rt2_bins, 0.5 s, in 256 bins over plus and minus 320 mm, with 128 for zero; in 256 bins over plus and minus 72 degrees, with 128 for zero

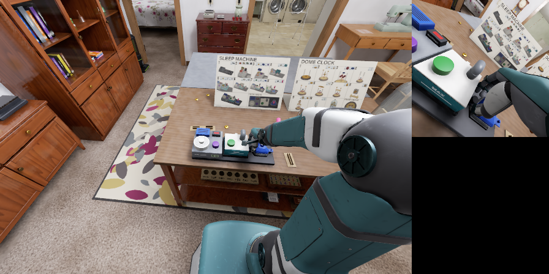R 486 17 65, 0 0 -100, 100 1 0, 28, tips 15 26 124, 24 68 125, 6 68 125. Base. Head 7 50. Camera 17 182 653, 64 8 -76, 12 -99 0

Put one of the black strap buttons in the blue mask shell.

0 128 128 131 128 128 128 188 128 129 128 128 127 128 128 127 128 128 128 128 128 128
